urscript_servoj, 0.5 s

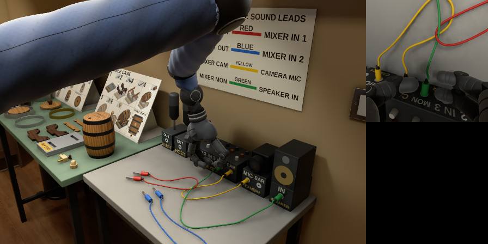R joints 108 17 -125 93 -70 3 64, 854 -124 58, 17 -23 -96, -13 96 -26, 26, tips 0 -25 159, 15 24 160, -15 24 160. Torso joints 704. Camera 195 -773 595, 59 72 -37, 77 -63 0
servoj([1.8922, 0.2916, -2.1859, 1.6216, -1.2223, 0.0491, 1.1244])
rq_move(211)
set_thumb([0.000, -0.025, 0.159])
set_index([0.015, 0.024, 0.160])
set_middle([-0.015, 0.024, 0.160])
set_torso([0.704])

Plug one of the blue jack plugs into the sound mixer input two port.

servoj([1.9476, 0.4564, -2.1684, 1.8560, -1.0566, 0.1119, 0.6224])
set_thumb([0.000, -0.026, 0.159])
set_index([0.015, 0.023, 0.160])
set_middle([-0.015, 0.024, 0.161])
set_torso([0.706])
